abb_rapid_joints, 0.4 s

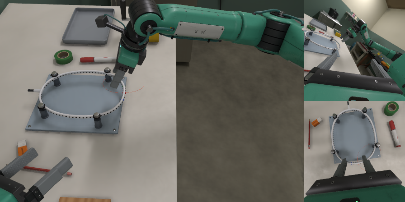R joints 77 26 -67 86 -111 83 16, 718 -69 895, 32 25 -92, 63 -78 0, 50. L joints 30 43 -11 98 -54 73 -34, 585 242 965, 11 -99 -7, -89 -13 44, 110. Torso joints 510. Camera 219 363 1467, 45 -53 -72, -76 -65 0
T_ROB_R: MoveAbsJ [76.9,25.7,-67.5,85.6,-110.6,82.5,16.4], vmax, fine, tool0;
T_ROB_R: g_MoveTo 50.0;
T_ROB_L: MoveAbsJ [29.7,43.3,-11.1,98.2,-54.0,72.9,-34.2], vmax, fine, tool0;
T_ROB_L: g_MoveTo 110.0;
Set_torso [510.0];

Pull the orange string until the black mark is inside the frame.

T_ROB_R: MoveAbsJ [78.8,27.7,-66.1,90.2,-108.6,85.9,18.9], vmax, fine, tool0;
